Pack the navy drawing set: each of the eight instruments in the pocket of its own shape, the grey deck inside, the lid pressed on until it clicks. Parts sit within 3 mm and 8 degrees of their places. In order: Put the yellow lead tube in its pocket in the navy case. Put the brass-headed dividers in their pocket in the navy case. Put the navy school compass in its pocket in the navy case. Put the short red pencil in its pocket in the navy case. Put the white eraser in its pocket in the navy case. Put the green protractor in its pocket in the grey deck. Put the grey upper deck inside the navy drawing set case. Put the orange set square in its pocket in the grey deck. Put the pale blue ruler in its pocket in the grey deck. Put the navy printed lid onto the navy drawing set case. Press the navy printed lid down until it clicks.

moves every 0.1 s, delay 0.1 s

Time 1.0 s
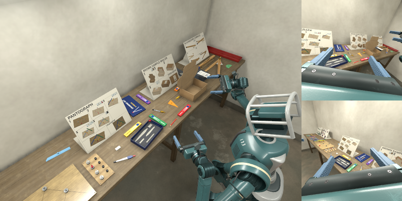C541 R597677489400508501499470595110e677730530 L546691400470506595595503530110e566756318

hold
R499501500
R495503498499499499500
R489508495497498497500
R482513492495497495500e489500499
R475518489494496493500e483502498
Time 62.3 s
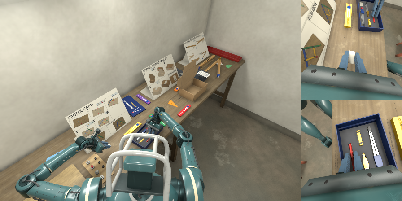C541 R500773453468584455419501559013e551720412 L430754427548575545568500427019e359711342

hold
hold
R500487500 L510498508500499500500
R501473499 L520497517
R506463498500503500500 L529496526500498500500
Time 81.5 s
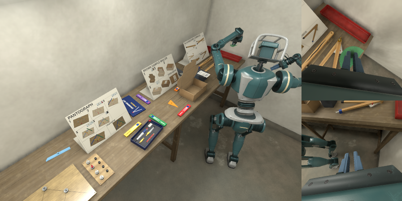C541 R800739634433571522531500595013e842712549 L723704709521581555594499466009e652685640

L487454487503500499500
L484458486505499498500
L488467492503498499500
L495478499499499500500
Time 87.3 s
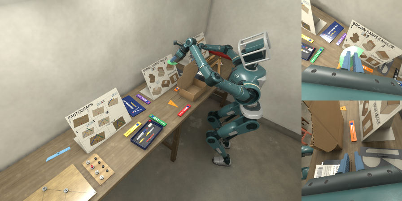C541 R607741652461574446419500559017e702711688 L542676568444579524539500592009e606673501

R486505508502518498500
R486504508502519498500
R486503508502519497500
R486502507502519497500
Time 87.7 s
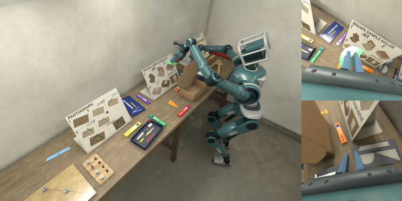C541 R602744655451577458435500576017e702711688 L541676568444579524539500592009e606673501

R487502507502519497500
R487502507501519497500
R487501508501518497500
R487501508501518497500
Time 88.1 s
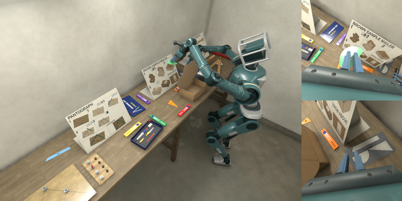C541 R595745659445580478462500593017e698711688 L542676568444579524539500592009e606673501

R488502508501519497500
R488503507500519497500
R489504507500519497500
R489505507500519497500
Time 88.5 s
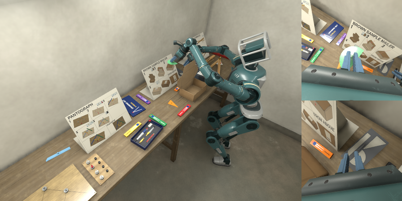C541 R590745662444583494489500599017e691711686 L542676568444579524538500592009e606673501

R490506507500519497500e481498495
R491507506500518496500e482496495
R492507505500518497500
R492508505499519497500
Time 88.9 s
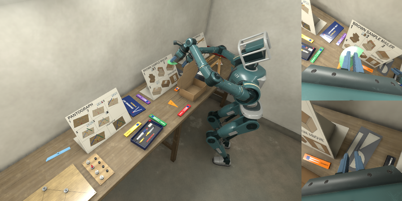C541 R586748665449586509517500599017e683711685 L542676568444579524538500592009e606673501

R493510505499519497500
R493510505499518497500
R493510505498518497500
R494511505498519497500
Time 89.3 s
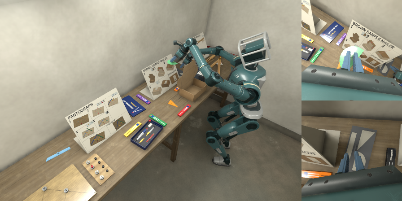C541 R582752668457588521543500590017e676711682 L542676568444579524539500592009e606673501

R495510504498518497500
R496509503498518497500
R497509502498517498500
R496513502499511499500
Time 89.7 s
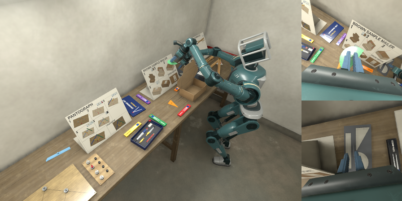C541 R580756670468590529567500575017e668712678 L542676568444579524538500592009e606673501

R495516503
R497512501
hold
R500500500
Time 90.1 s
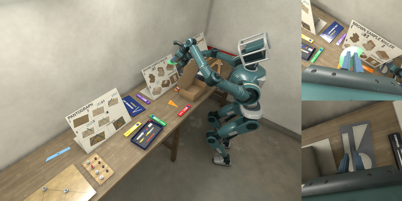C541 R578762671471591531574500568017e665714676 L541676568444579524539500592009e606673501

hold
hold
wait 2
R498509503500502500500
R497519507500504500500
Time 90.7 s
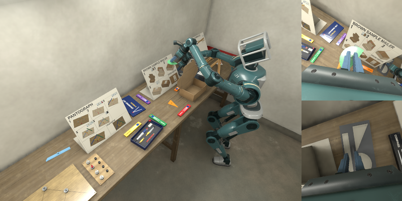C541 R578762671471591531573500568017e665714676 L542676568444579524539500592009e606673501

R496523508501504500500
R497521507501503500500
R498517504500502500500
R499513502
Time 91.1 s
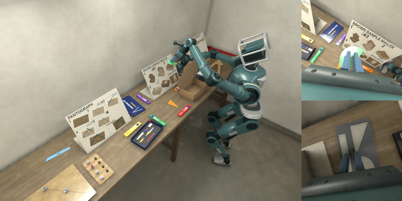C541 R577769673473590533577500564017e664718675 L542676568444579524539500592009e606673501

R500507500
hold
hold
hold
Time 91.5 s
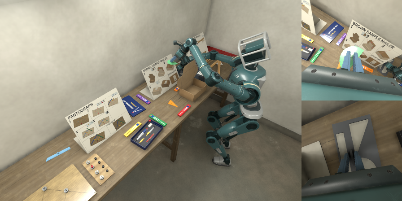C541 R577774674473591533577500563017e664719674 L542676568444579524539500592009e606673501

R500500500500500500482
hold
hold
hold
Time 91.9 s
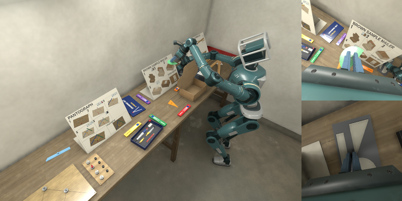C541 R577774674473591533577500563006e664719674 L542676568444579524539500592009e606673501

hold
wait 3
R500486500
R500472500
R500458500
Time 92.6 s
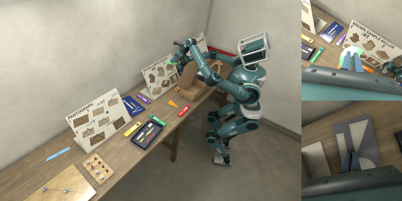C541 R577770674473591533577500563006e664719674 L541676568444579524539500592009e606673501

R501451500
R500447500
R500447500
R500447499
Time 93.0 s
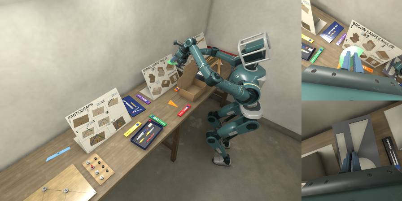C541 R577749674473590533577500563006e663711675 L542676568444579524539500592009e606673501

R501447499e496474496
R500447499
R500447500
R500448500
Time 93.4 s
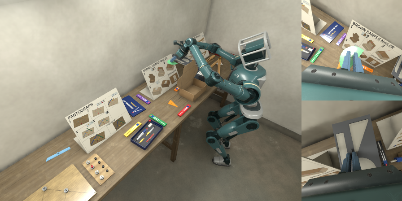C541 R577726674473590533577500563006e661700673 L542676568444579524539500592009e606673501

R501448499
R501448499
R500447500
R500448500
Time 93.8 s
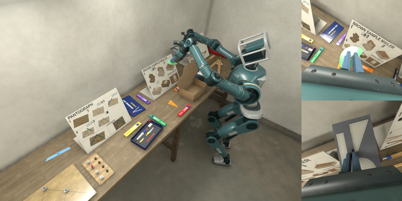C541 R577704674473591533578500563006e657689668 L542676568444579524538500592009e606673501

R501452499
R501461499
R500472500
R500485501
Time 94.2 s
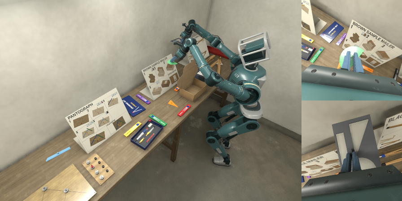C541 R577685674473591533578500563006e654677659 L542676568444579524538500592009e606673501

hold
R500500500
R500500500500499500500
hold
hold
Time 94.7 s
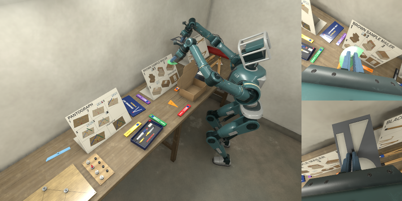C541 R577683674473590533577500563006e653675657 L542676568444579524539500592009e606673501

hold
B500501503
B501505512
B502510524
B502515538
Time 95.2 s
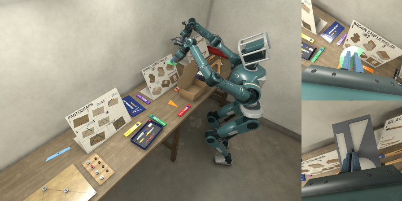C541 R575683672472590532576500565006e652675656 L541676565443579523537500593009e606673499

B502519550
B502523559
B503526566
B503529572
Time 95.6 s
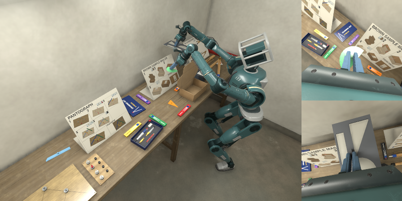C541 R557683645468590528567500575006e635675640 L538676535441579515524500597009e612673479

B503530576
B503530577
B503529574
B503528571
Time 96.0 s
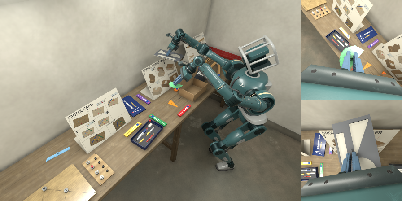C541 R535683598463590521548500588006e613675611 L542676486439579501502500600009e626673448

B503525565
B502522556
B502518546
B502513534
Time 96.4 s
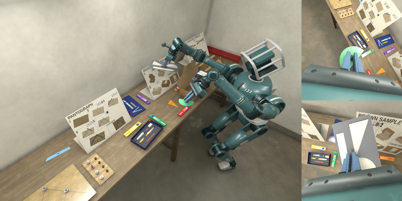C541 R526683554459590513530499595006e599675581 L554676445440579489482500598009e644673425

B501508522
B501503509
B504502501
B511505499
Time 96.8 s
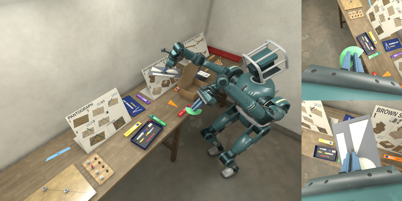C541 R525682537458590510523499597006e596675570 L561676431441579485475500597009e652673417

B520509499
B529513500
B536516500
B542519500
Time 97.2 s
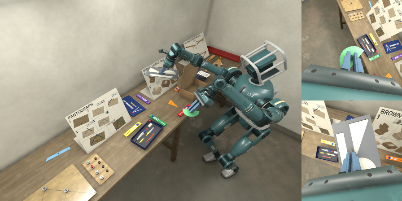C541 R519682532458590510523500597006e590675565 L554676426441579485475500597009e646673411

B548521499
B553524499
B557526499
R500500499 B561527499
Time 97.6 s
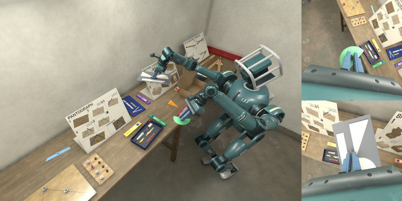C541 R503683517458590510524500597006e574675549 L539676411441579485475500597009e630673396

B563528499
B564528499
B564528499
B563528499
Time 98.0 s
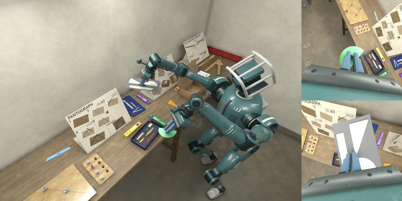C541 R482683496459590510524500597006e554675528 L517676390441579485476500597009e609673375

B560527499
B557526499
B553524499
B548521499
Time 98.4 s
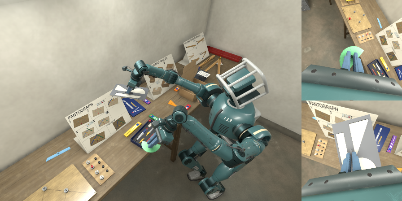C541 R462683476459590511524500597006e534675508 L497676370441579486476500597009e588673355

B542518499
B535516499
B528513500
B520509500
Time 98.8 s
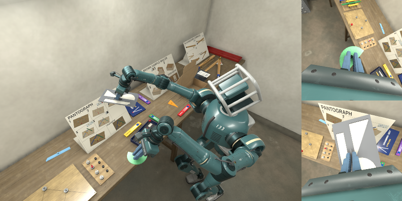C541 R447683462459590511525500597006e519675494 L482676356441579486476500597009e573673340

B512505500
B504502499
B501502495
B503505488
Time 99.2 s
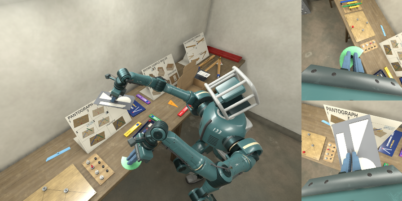C541 R443683458459590511525500597006e515675490 L477676351441579486476500597009e569673336

B507509480
B511513472
B513516464
B515518457
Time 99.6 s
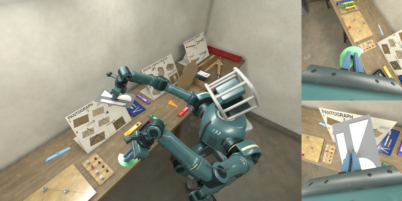C541 R444683463459590513530500595006e517675491 L472676355440579489482500598009e562673335

B517521451
B520524444
B522526439
B523528434
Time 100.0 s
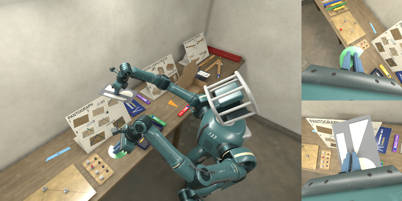C541 R446683477462590519543500590006e522675494 L458676366439579498496500600009e544673333

B525530429
B527531424
B528532422
B529533419
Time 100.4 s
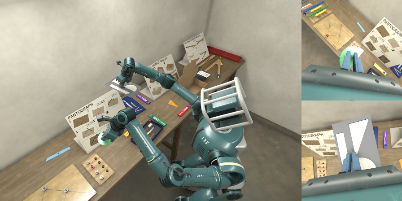C541 R452682497466590526561500579006e531675498 L441676386440579511517500598009e518673335

B529534418
B530535416
B530535416
B530535416
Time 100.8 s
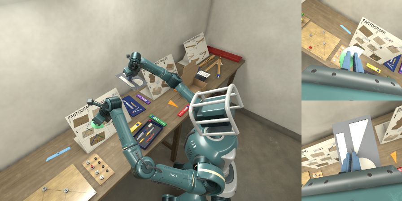C541 R465683518474590534579500562006e541675499 L427676413444579525541500591009e490673344

B530534418
B529533420
B528532422
B526531425
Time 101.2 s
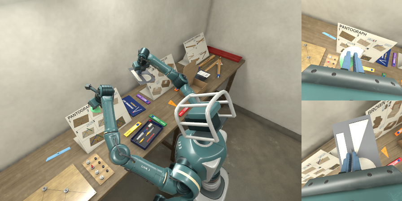C541 R480683533482590539590500543006e552675498 L420676439451579537560500580009e464673361

B525530429
B523528434
B521525439
B519523445
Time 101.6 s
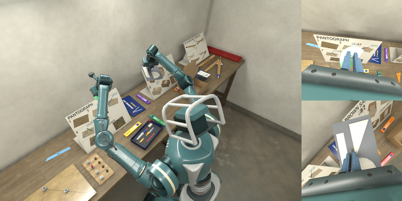C541 R501683545492590542598500520006e561675494 L420676469462579547578500563009e445673380

B517521452
B515518458
B512515465
B509512472
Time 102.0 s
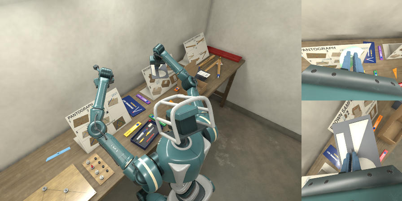C541 R515683550498590543600500505006e566675491 L423676487469579553586500551009e435673395

B506509480
B504505488
hold
hold
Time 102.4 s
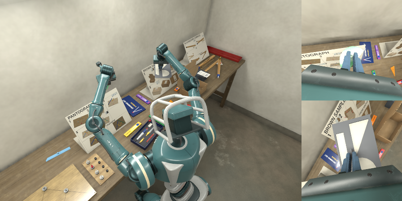C541 R521683552501590543600500498006e568675489 L425676494473579554589500545009e431673402

hold
hold
hold
R500501499500499500500
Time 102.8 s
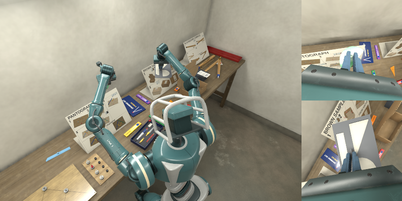C541 R521683552501590543600500498006e569675489 L425676494473579555589500545009e431673402

R499506495500495500500
R498512490500490500500
R497519485500486500500e528513507
R496523481500483500500e531513506
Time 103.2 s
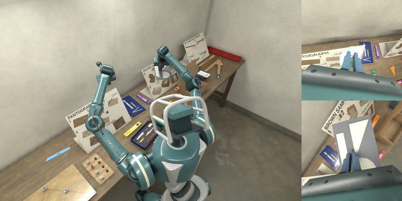C541 R520686549497590543600500508006e573678491 L425676494473579555589500545009e431673402

R495525479499481500500
R495526479499480500500
R495525479500480500500
R495523478500481500500
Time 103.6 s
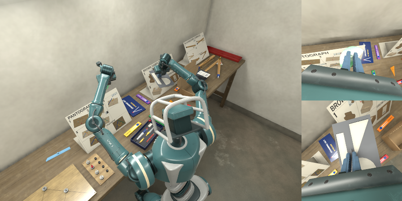C541 R518698540485590540593500536006e585685494 L425676494473579555589500545009e431673402

R495521478500481500500
R495520478500481500500
R495518477499481500500
R495516475499481500500
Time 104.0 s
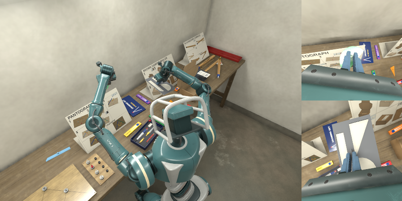C541 R516707530474590534579500561006e593692494 L425676494473579555589500545009e431673402

R495513473500481500500
R495512471500481500500
R495509469500481500500
R495507468500481500500
